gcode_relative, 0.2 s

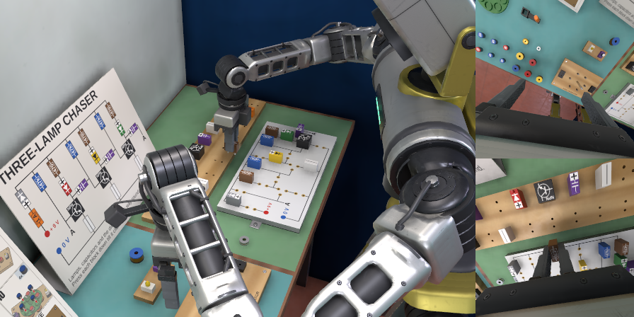R 392 -329 846, 1 0 -100, -25 -97 0, 15. L 408 206 1006, 0 0 -100, 0 -100 0, 110. Base. Camera 256 757 1704, 8 -77 -64, -99 -12 1

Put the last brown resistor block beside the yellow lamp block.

T1 G91 G1 X-38.0 Y-22.7 Z-0.4 A0.0 B0.0 C0.0 S0.0
